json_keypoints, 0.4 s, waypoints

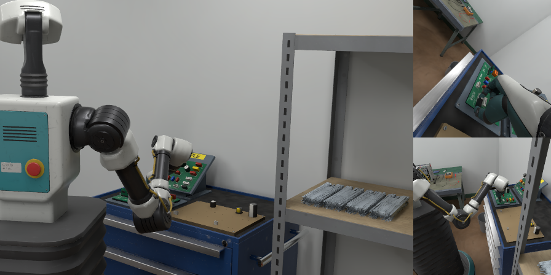R 522 -226 43, 17 -5 -98, 50 87 4, 10, tips 16 29 124, 16 64 126, 6 45 64, -10 42 57, -21 42 52. Base. Camera -1264 -537 590, 98 8 -18, 8 -100 3
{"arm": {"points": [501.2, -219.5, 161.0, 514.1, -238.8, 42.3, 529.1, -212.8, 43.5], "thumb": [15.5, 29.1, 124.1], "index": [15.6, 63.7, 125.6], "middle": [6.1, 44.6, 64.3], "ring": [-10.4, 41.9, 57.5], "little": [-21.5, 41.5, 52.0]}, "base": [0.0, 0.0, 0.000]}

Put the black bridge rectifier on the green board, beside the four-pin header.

{"arm": {"points": [504.7, -196.7, 150.3, 520.8, -211.6, 31.9, 530.6, -194.2, 32.7], "thumb": [15.9, 36.0, 122.9], "index": [16.6, 55.7, 123.5], "middle": [6.0, 44.6, 64.2], "ring": [-9.6, 41.3, 58.0], "little": [-21.1, 41.5, 51.9]}, "base": [-0.3, -0.5, 0.000]}
